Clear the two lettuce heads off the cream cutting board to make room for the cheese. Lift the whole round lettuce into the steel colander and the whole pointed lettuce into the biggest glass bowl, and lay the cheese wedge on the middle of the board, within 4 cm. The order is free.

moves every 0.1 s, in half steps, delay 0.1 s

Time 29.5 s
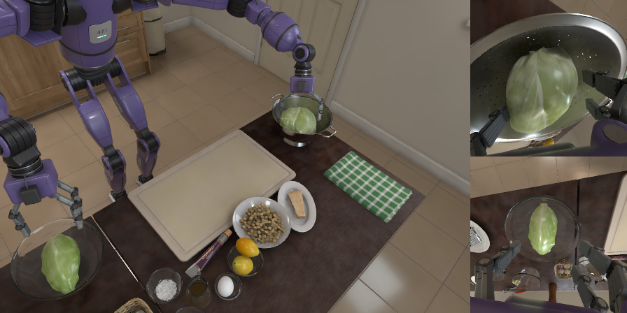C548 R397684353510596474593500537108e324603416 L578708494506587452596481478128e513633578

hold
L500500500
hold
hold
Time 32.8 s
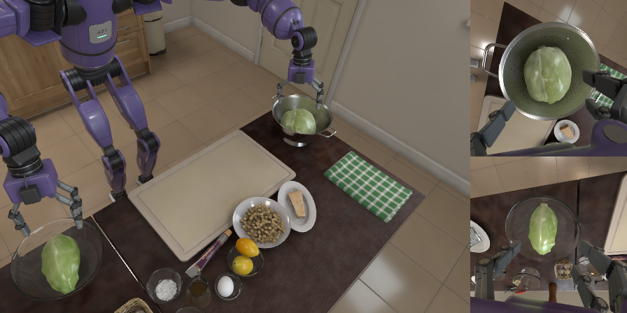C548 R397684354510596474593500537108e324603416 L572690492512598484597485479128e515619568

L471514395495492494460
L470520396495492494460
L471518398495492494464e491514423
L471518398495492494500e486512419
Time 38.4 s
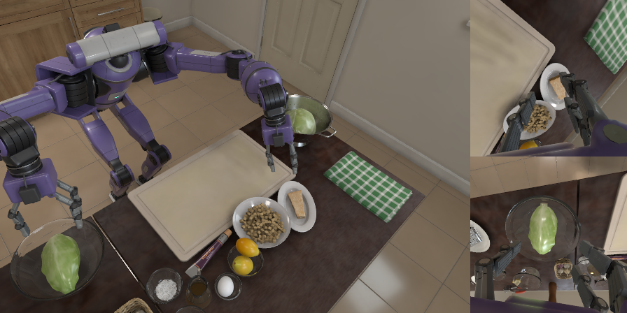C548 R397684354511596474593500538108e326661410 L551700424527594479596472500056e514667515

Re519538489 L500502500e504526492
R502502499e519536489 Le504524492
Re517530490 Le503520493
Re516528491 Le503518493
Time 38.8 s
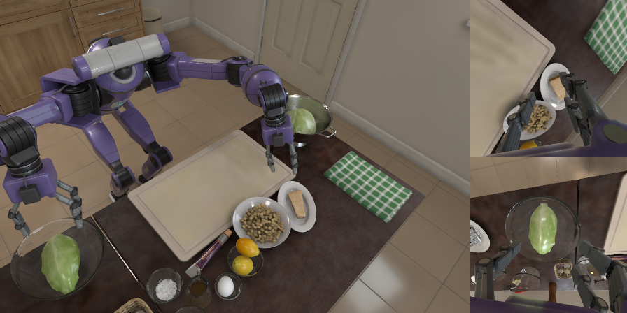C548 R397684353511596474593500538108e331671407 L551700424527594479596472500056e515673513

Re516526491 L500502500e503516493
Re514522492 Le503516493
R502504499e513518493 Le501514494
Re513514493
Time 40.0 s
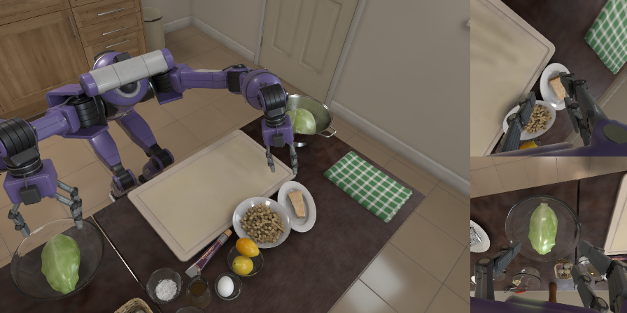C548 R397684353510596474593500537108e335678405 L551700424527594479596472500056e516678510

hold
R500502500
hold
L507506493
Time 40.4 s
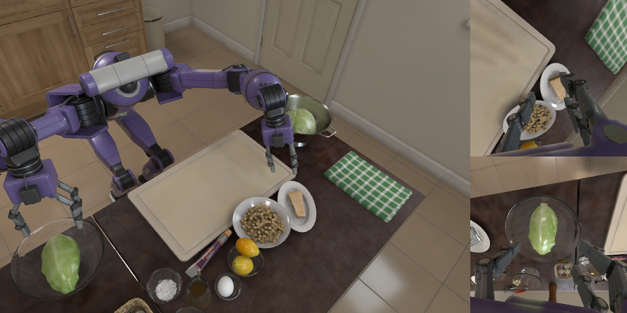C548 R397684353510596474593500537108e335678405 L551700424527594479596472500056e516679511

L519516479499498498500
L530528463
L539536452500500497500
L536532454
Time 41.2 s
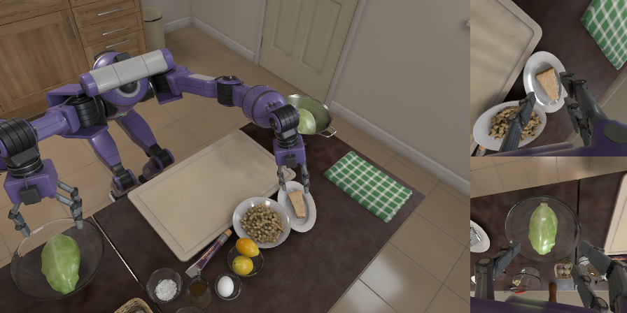C548 R397684353510596474593500537108e335678405 L561709411528594479596472500056e506681494

hold
L502504499499500498496
L506518495500500500500
L511534492
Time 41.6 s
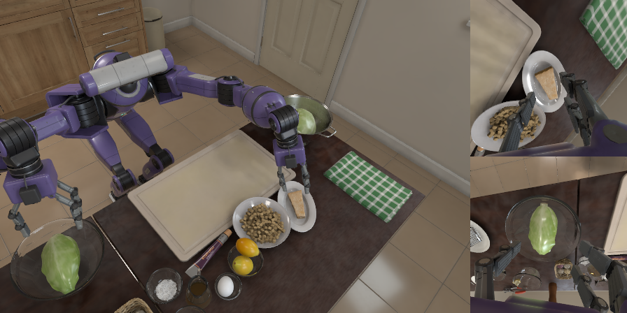C548 R397684353510596474593500537108e335678405 L561710411529593479596471500056e507681494

L512542489503500500500
L513544491503498500500
L510538490
L510530493
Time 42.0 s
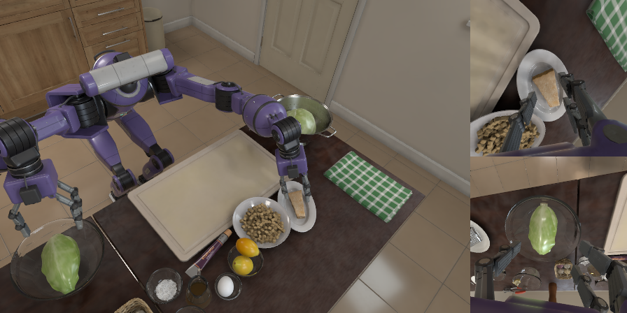C548 R397684353510596474593500537108e335678405 L564720409528594481596472501052e504685490

L508528494
L509526496500500500485
L505516496
L500506497
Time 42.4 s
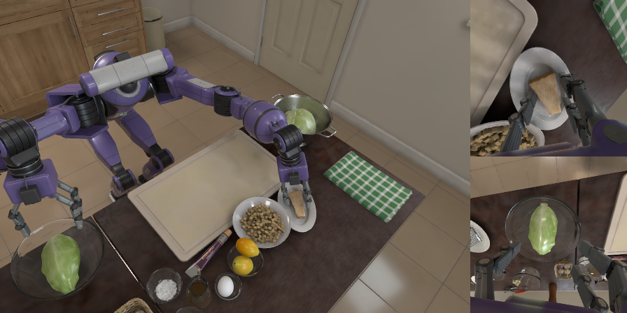C548 R397684353510596474593500537108e335678405 L566725408528594481596472501052e504688488

hold
hold
hold
hold
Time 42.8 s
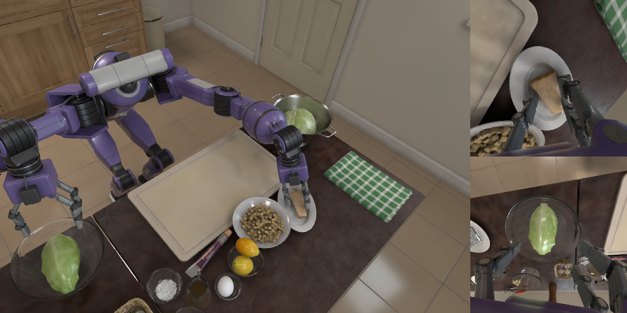C548 R397684353510596474593500537108e335678405 L566725408528594481596472501043e504688488

hold
L502502499500500500492
hold
L500500500
L497488502
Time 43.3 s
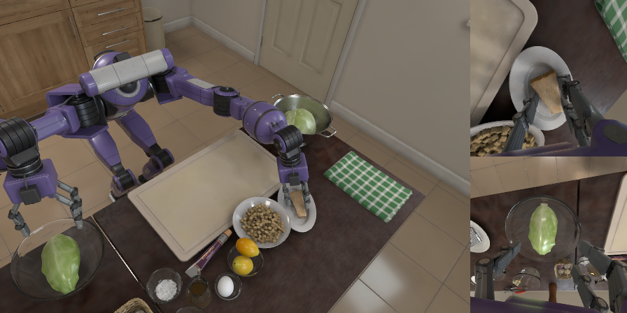C548 R397684353510596474593500537108e335678405 L566725408528594481596472501042e503688487

L492472506500500500504
L487454509
L484448512
L487456509
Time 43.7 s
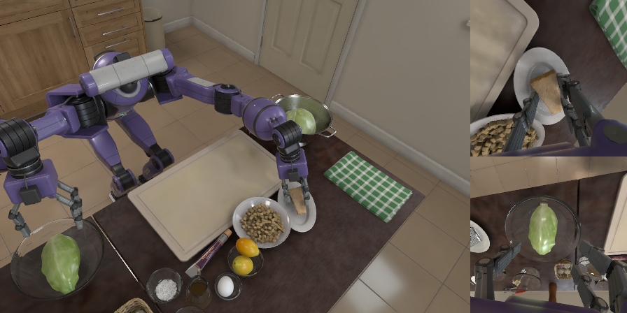C548 R397684353510596474593500537108e335678405 L564719409528594480596472501042e504685490

L492470506
L494486502
L498496501
hold
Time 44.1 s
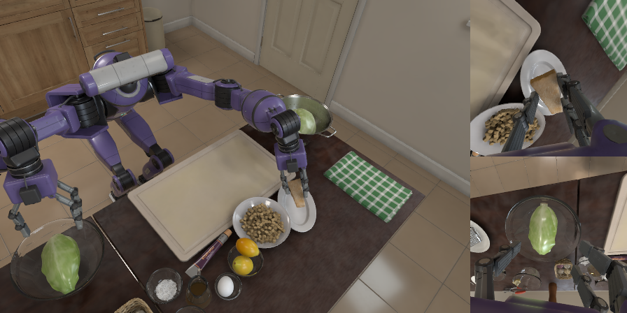C548 R397684353510596474593500537108e335678405 L562712410528594481596472501042e504682491

hold
hold
hold
L481494504
L457488509500500503500e532496541
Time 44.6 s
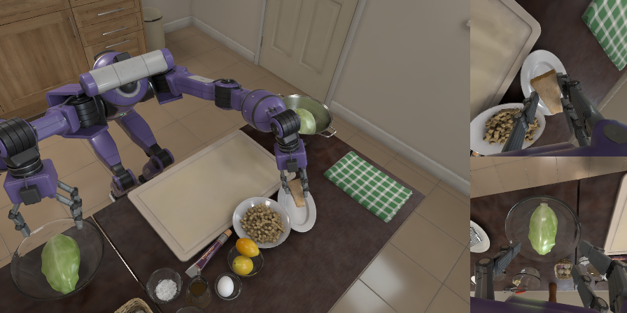C548 R397684353510596474593500537108e335678405 L561712410528594481596472501042e506682493

L436484517499502508500
L416484524498502511500
L404492525498500511500
L402502524498500511500
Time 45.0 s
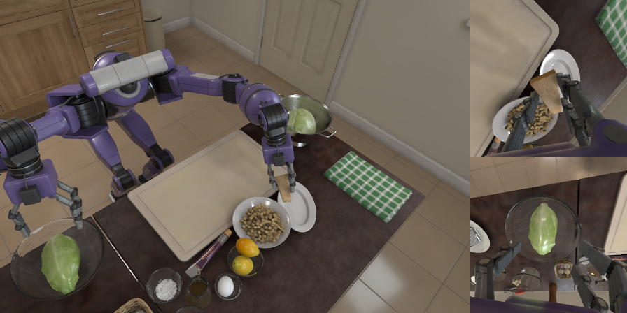C548 R397684353510596474593500537108e335678405 L548709414524595479597475500042e512682502

L399508524498500511500
L400512525501500512500e515508528
L399512524499500513500e512504523
L399512524499500513500
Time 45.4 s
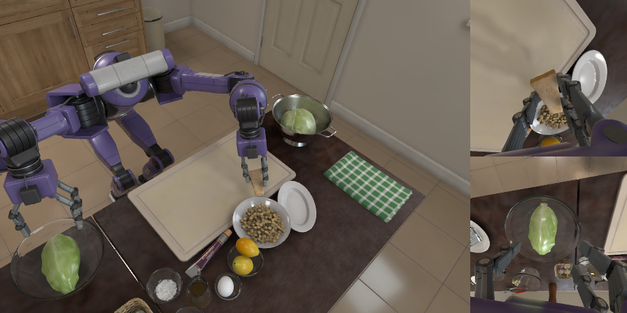C548 R397684353510596474593500537108e335678405 L524711420517596478598483501042e519685512

L402512524499502513500
L403512523498502511500
L412520522500500510500
L428528517500500507500
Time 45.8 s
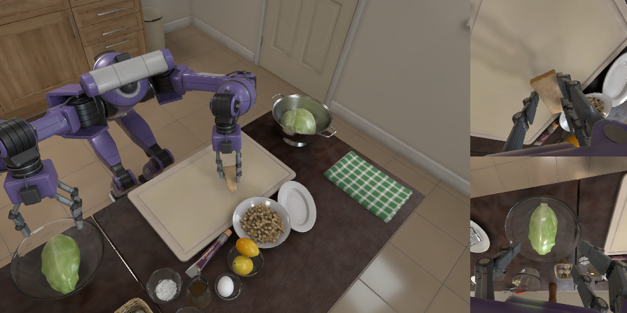C548 R397684353510596474593500537108e335678405 L503714426510597476599490501042e520688514

L459536508499500506500
L487538502e506514508
L500532500
L500526500501500502521
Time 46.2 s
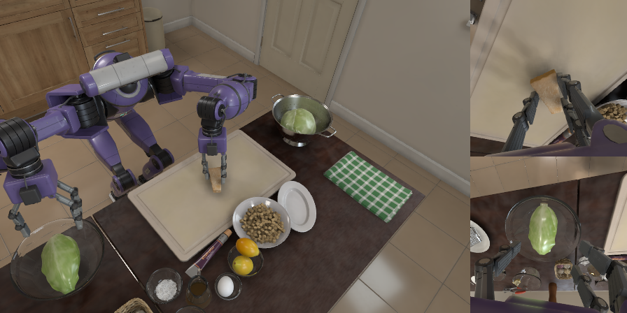C548 R397684353510596474593500537108e335678405 L495721428507597476600493501042e522692516

L499516498
hold
hold
hold
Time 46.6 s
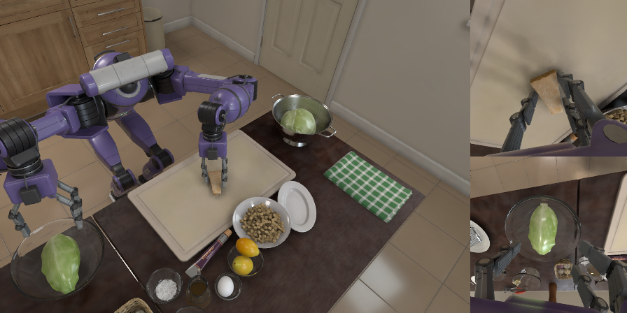C548 R397684353510596474593500537108e335678405 L495724428507597477600493501063e522693516

hold
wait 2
L500496503
L497478507
L497454510
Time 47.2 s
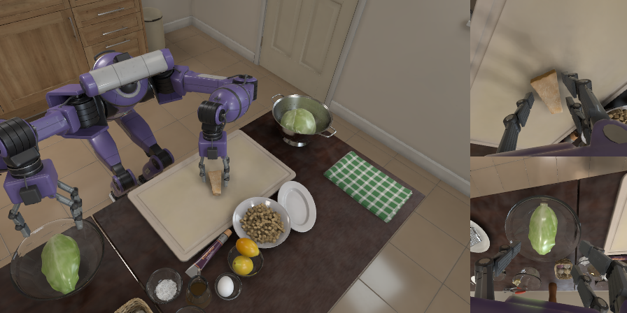C548 R397684353510596474593500537108e335678405 L495722428507597477600493501064e522692516

L494430516
L494416522e491452504
L492408523e484432512
L494408522e484434512
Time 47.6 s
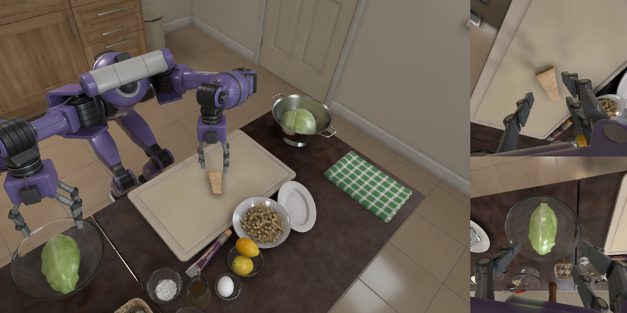C548 R397684353510596474593500537108e335678405 L494704433507597476600493501064e520681517

L496426518
L495452511
L498478504
hold
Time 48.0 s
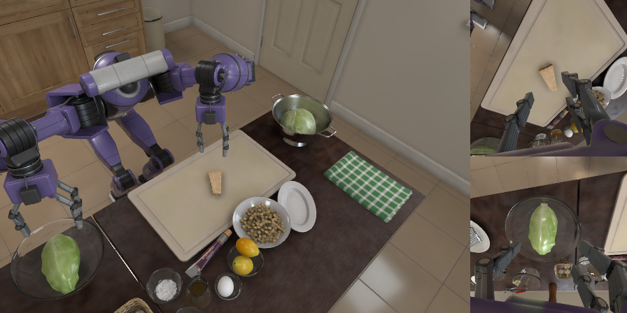C548 R397684353510596474593500537108e335678405 L493693435507597476600493501064e518675518

L500500500
hold
hold
hold
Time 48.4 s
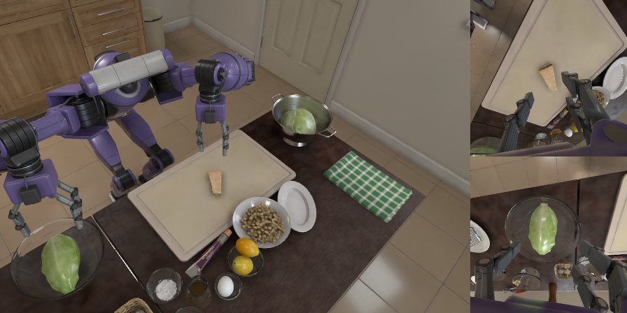C548 R397684353510596474593500537108e335678405 L493693436507597477600493501064e517675517

hold
hold
hold
hold
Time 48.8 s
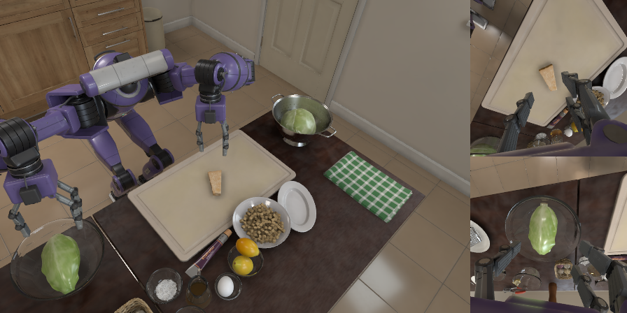C548 R397684353510596474593500537108e335678405 L493693435507597477600493501064e517675517

done
